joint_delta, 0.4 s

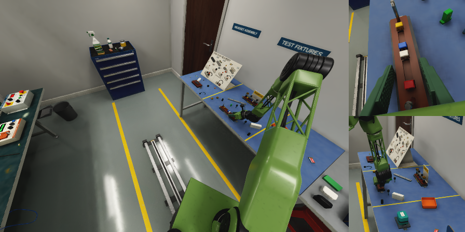R joints 5 63 105 -71 -42 -164, 939 82 23, 42 60 -68, 82 -58 0, 47. Torso joints 816. Base. Camera 9 230 892, 58 29 -76, 45 -89 0

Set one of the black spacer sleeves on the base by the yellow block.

R494479499480524548500 B500500500
